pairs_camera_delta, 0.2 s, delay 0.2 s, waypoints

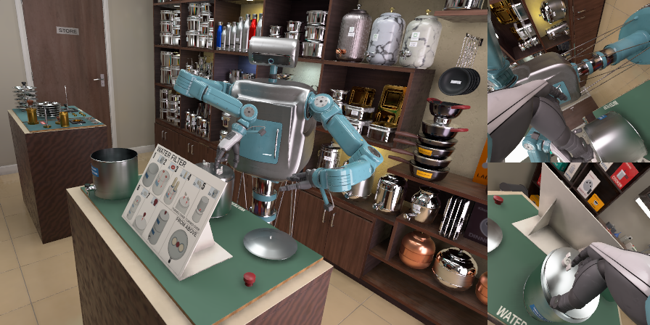R -66 16 1224, -8 94 34, -76 16 -63, 49, tips 15 5 124, 11 94 124, 7 43 74. L 152 73 1127, -90 19 40, -34 26 -90, 71, tips 16 12 123, 15 -105 124, 6 -44 74. Base. Camera 632, 7 -94 -34

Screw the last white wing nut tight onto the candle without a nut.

R: position x=+13 y=+6 z=-16 rotation rx=-0.1 ry=-0.8 rz=-1.1 grip=-15 thumb thumb_x=+0 thumb_y=+0 thumb_z=+0 index index_x=+7 index_y=-13 index_z=+2 middle middle_x=+0 middle_y=+0 middle_z=+0 | L: position x=+0 y=+1 z=+0 rotation rx=+0.1 ry=+0.0 rz=+0.1 grip=-1 thumb thumb_x=-1 thumb_y=+0 thumb_z=+0 index index_x=+0 index_y=-1 index_z=+0 middle middle_x=+0 middle_y=+0 middle_z=+0 | base forward=+0 left=+0 turn_left=+0.0
